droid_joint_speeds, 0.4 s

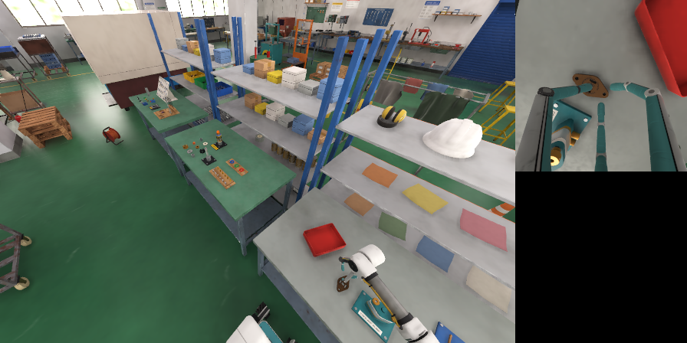R joints 69 34 -84 103 72 -88 70, 562 -102 917, 0 0 -100, 100 -4 0, 42, tips 0 -27 199, 24 13 199, -24 14 199. Torso joints 458. Base. Camera 37 51 1986, 50 50 -71, 71 -71 0

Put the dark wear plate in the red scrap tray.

[-0.08, 0.01, -0.05, -0.08, -0.10, 0.09, -0.03, 0.76, 0.000, 0.000, 0.000, 0.000, 0.000, 0.000, 0.000, 0.000, 0.000, 0.000, 0.000, 0.000, 0.000]
